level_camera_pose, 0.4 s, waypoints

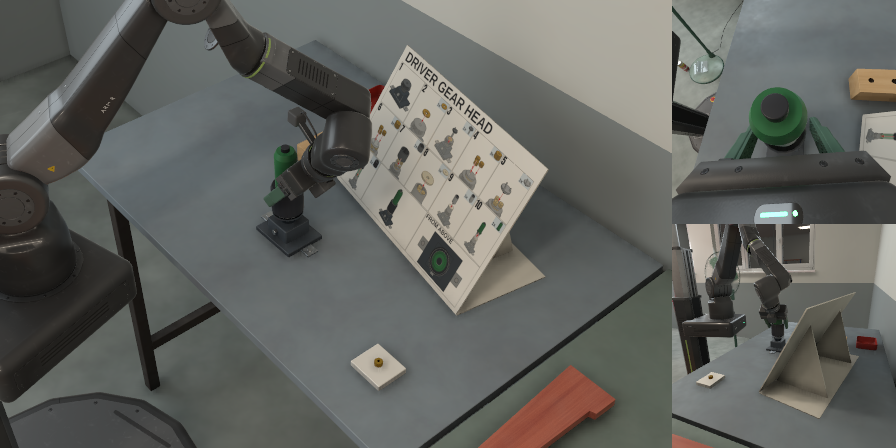R -88 1130 1340, -47 78 41, 66 0 75, 72. Base. Camera 2022, 0 67 74, 100 0 0
R478782585453578541566500575072 B500500500

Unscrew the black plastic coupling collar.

R478782585497578563600500506072
